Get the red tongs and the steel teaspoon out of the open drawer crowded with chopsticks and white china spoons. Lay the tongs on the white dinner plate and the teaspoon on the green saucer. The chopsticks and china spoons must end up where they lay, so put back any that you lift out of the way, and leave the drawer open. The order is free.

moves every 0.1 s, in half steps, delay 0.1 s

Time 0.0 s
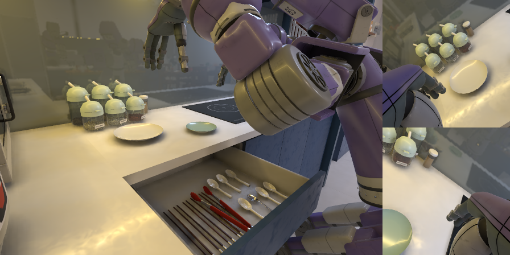C519 R538526478500600500436500577096t515488623i521606624m504606625r487607622e612486507 L484502383500600500564500424096t515512623i521394624m504394625r487393622e527507322

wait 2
Ri501500500r500489501
Ri502500500m501500500r500458494
Ri502500500m502500500r502437467
Rm502500500r503450448
Rr502479458
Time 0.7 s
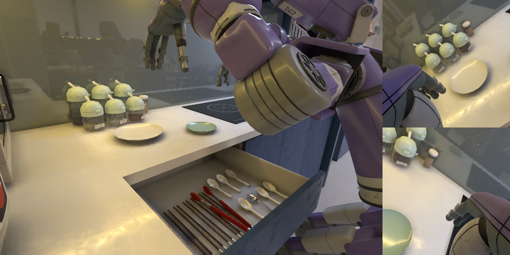C519 R538526478500600500436500577096t515488623i523605624m505606625r488550602e612486507 L484502383500600500564500424096t515512623i521394624m504394625r487393622e527507322

Rr501496480
Rr500499493
Ri500498501r500500495
R501504496500498500500t500506501i500491501m500494500r500501496
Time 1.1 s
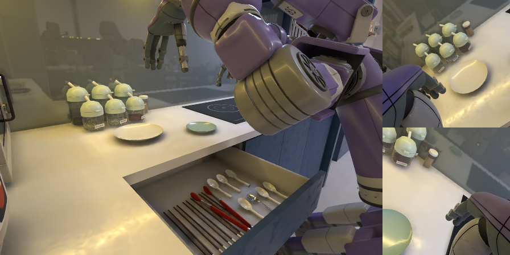C519 R538526478500600500436500577096t515488623i523605624m506606625r490539569e612486507 L484502383500600500564500424096t515512623i521394624m504394625r487393622e527507322

R503508491500494500500t500511501i500486501m500488500
R507516481500488500500t500512501i501488500m500488500
R512524470500480500500t500513500i501490500m500488500
R514534459500474500500t500512500i500489500m500488500
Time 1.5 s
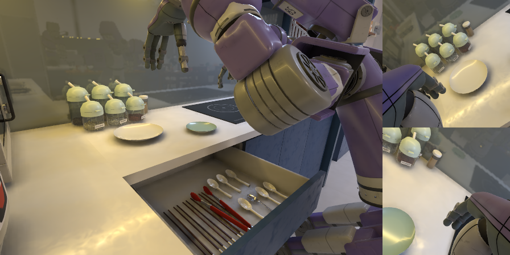C519 R539528475499600500431500572078t515500624i524591625m506594625r490540566e613488508 L484502383500600500564500423096t515512623i521394624m504394625r487393622e527507322

R517542451500468500500t500513500i500489500m500488500
R520548446500464500500t500513500i500489500m500488500
R520546444500464500500t500511500i500488500m500488500
R520546444500466498500t500510500i500487500m500488500e497522505
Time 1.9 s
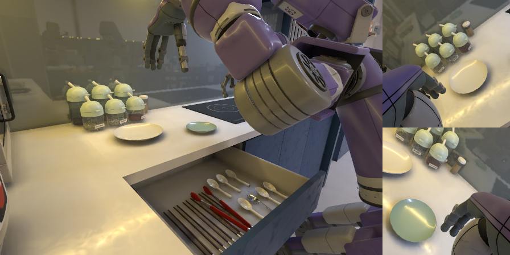C519 R543537464499600500416499553047t515515624i524577626m506579625r490540566e612493510 L484502383500600500564500423096t515512623i521394624m504394625r487393622e527507322

R520546444500464498500t500509500i500492500m500488500e497522505
R518546447500464500500t500509500i500494500m500495500e494528501
R518546447498464500500t500503500m500495500e494528501
R520548444498464500500t500504500
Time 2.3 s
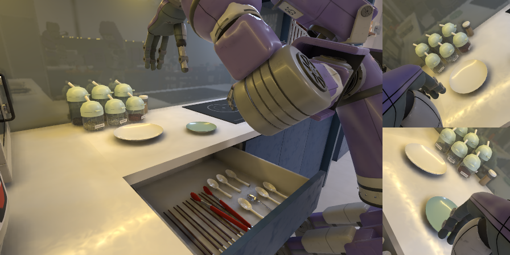C519 R547547453500600500404500530025t515526624i524566626m506567625r490540566e611499510 L484502383500600500564500424096t515512623i521394624m504394625r487393622e527507322

R520546444500464500500t500504499i500496499m500497499
R520546444500466500500t501514496i499492498m500493497r500500497
R520548446500466498500t500503499i500498499m500498499r500500499
R519548451500464498500t501508498i499497499m500496499r500500498
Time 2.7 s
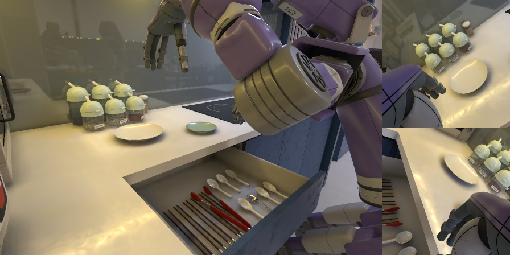C519 R551557440500600500400500503010t516535622i523559624m506561624r490540565e608506508 L484502383500600500564500423096t515512623i521394624m504394625r487393622e527507322

R517552453498464500500t499494502i500505501m500503502r500500502
R516556455498466500500e491534493
R514560459500464500500i501504501e491532491
R512562462500464500500e493534493
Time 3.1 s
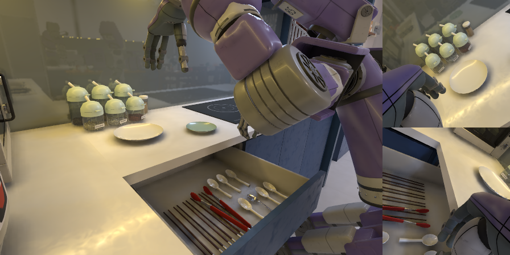C519 R555569430500600500403500477017t515531624i523563625m506563625r490540566e605513507 L484502383500600500564500423096t515512623i521394624m504394625r487393622e527507322

R513562464500464500500
R513562464500464500500
R513562464500466500500
R513558466498468500500
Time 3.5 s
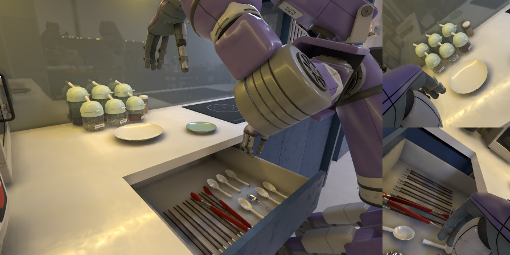C519 R558582422500600501412500452019t515530624i524564625m506563625r490540566e603521504 L484502383500600500564500423096t515512623i521394624m504394625r487393622e527507322

R512550470498472500500e488518486
R509536478500480500500e488508488
R504524485500486500500
R503514491500492500500
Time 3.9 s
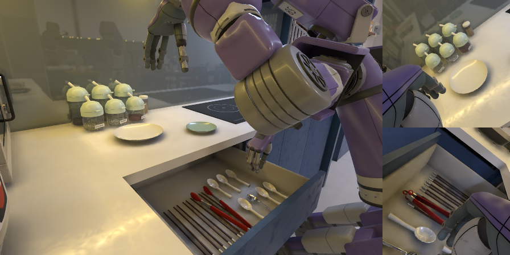C519 R560592416500600500423500436019t515530624i524564625m506563625r490540566e601524501 L484502383500600500564500424096t515512623i521394624m504394625r487393622e527507322

hold
hold
R500500500
R501510496
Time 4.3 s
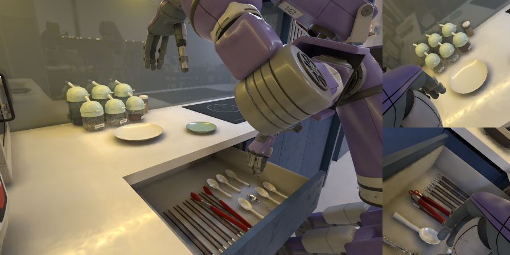C519 R560593416500600500424500435019t515530624i524564625m506563625r490540566e601524501 L484502383500600500564500423096t515512623i521394624m504394625r487393622e527507322

R503522491
R508542483
R510558474
R510568472500502500500
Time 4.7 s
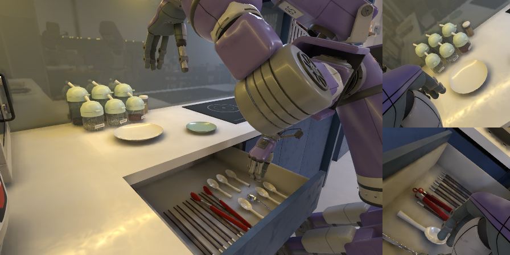C519 R561601412500600500424500435019t515530624i524564625m506563625r490540566e601533498 L484502383500600500564500424096t515512623i521394624m504394625r487393622e527507322

R510570472e520584473
R509564478e533588477
R506554487e536570481
R503542493
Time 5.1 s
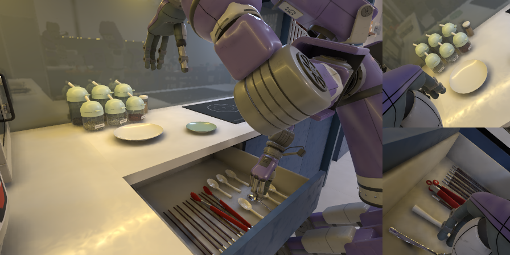C519 R563615408500600500424500435019t515530624i524564625m506563625r490540566e606549493 L484502383500600500564500424096t515512623i521394624m504394625r487393622e527507322

R502532498
R500524500
R500520502
R498512502
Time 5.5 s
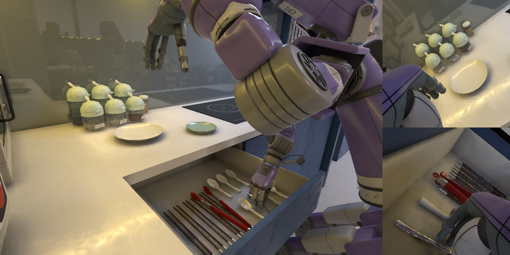C519 R563621407500600500424500435018t515530624i524563625m506563625r490540566e608553491 L484502383500600500564500423096t515512623i521394624m504394625r487393622e527507322

R500508500
hold
Rt501500500m501501500
R500508502m501502500
hold
Rt501503500i500499500m500498500
R500502502t501507499i499498500m499496499r500500499
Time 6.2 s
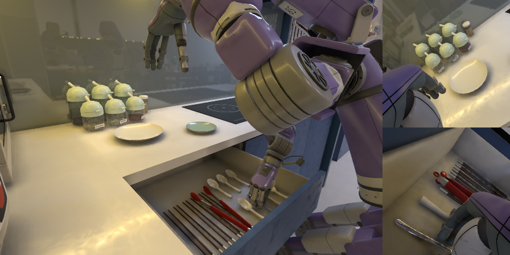C519 R563621407500600500424500435019t515529624i524563625m507564625r490540566e608553491 L484502383500600500564500424096t515512623i521394624m504394625r487393622e527507322

R500496502t503522493i498491497m499490496r500500497
R500494500t504533485i497483494m499484493
Rt503525488m499488494r500500497
Rt501513495i499491497m499493497r500500497
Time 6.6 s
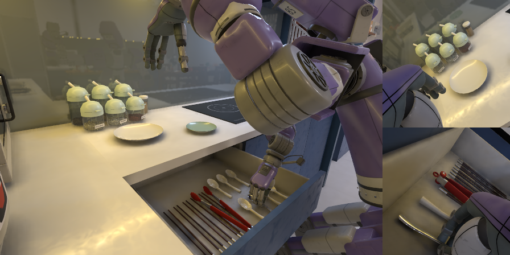C519 R563620407500600500424500436000t517543620i522559624m506557623r490540563e608553491 L484502383500600500564500424096t515512623i521394624m504394625r487393622e527507322

Rt500504499i500495499m500497499
Rt499499501i501498500m501500501r500500497
Rt499497501i501499500m501501501
Rt499496501i500501500m500502501r500501497
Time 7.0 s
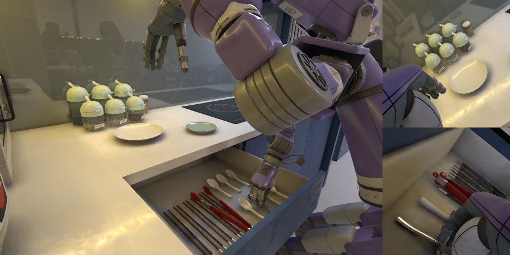C519 R563620407500600500424500436003t516540622i523558625m506558624r490540560e608553491 L484502383500600500564500423096t515512623i521394624m504394625r487393622e527507322

Rt499499501i500499500m500499500
Rr500501499
Rt500500501m500499500r500501501
Rr500500502
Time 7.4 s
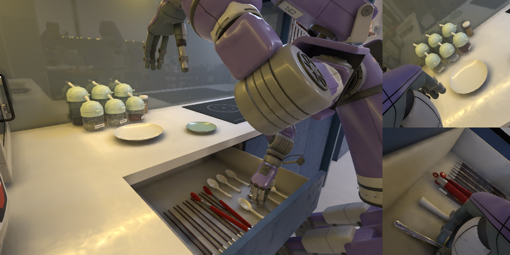C519 R563620407500600500424500436004t515538624i523557625m506557624r490542558e608553491 L484502383500600500564500423096t515512623i521394624m504394625r487393622e527507322

Rr500500502
Rm500499500r500499502
hold
Rr500500501
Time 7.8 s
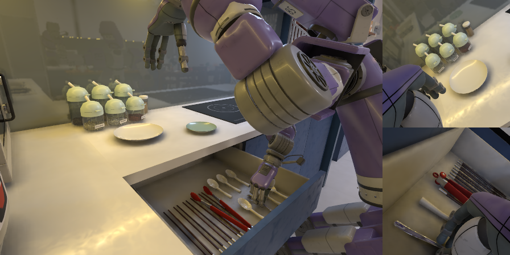C519 R563620407500600500424500436005t515538624i523557625m506557624r490541561e608553491 L484502383500600500564500423096t515512623i521394624m504394625r487393622e527507322

Rr500500501
hold
Rr500500501
R500496500
R500490500
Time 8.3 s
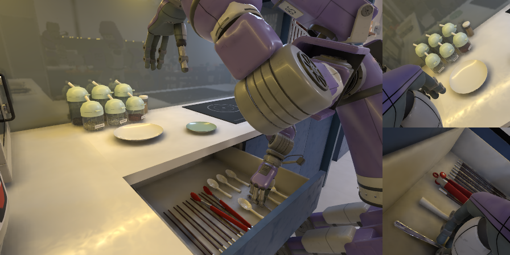C519 R563620407500600500424500435005t515538624i523557625m506557624r490541562e608553491 L484502383500600500564500423096t515512623i521394624m504394625r487393622e527507322

R500480500
R500476502
R500484500i501500501m500499501r500499504
R500494500t500503501i501498501m500497501
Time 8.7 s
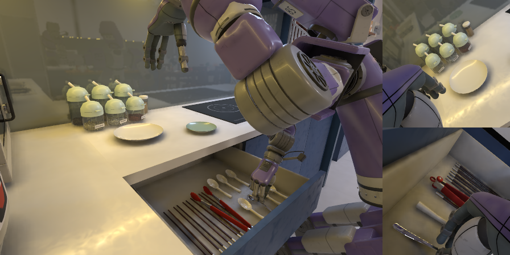C519 R563616407500600500424500436004t515538624i523557625m506556625r490541563e607551492 L484502383500600500564500423096t515512623i521394624m504394625r487393622e527507322

Ri500497501m500496501
Rt500504500i500495500m500495500
Rt500497500i500501500m500503500
R500502500t500491500i500507500m500509500
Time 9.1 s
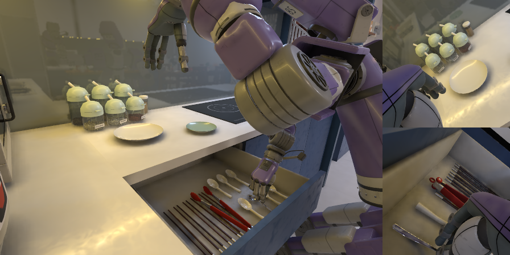C519 R563615407500600500424500436000t515540625i524554626m506553626r490540566e607551492 L484502383500600500564500423096t515512623i521394624m504394625r487393622e527507322

R500504500i500508500m500509500
R500508500
R500512500
R500514500
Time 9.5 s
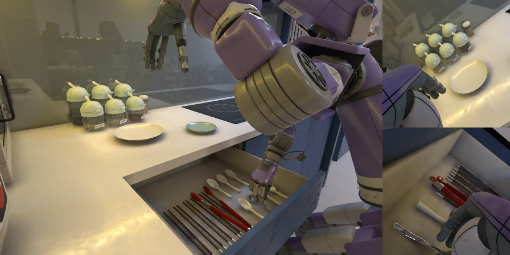C519 R563617408500600501424500436015t515532625i524562626m506562626r490540566e608552492 L484502383500600500564500423096t515512623i521394624m504394625r487393622e527507322

R500516500
R500514500
R500510500
hold
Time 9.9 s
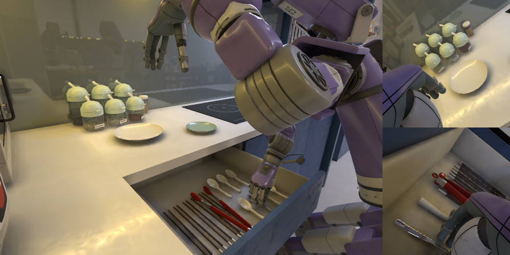C519 R563620408500600500424500436015t515532625i524562626m506562626r490540566e609553491 L484502383500600500564500423096t515512623i521394624m504394625r487393622e527507322

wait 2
R502500498t500507500i500494500m500494500
hold
Rt500507500i500493500m500494500
Rt500506500i500493500m500494500
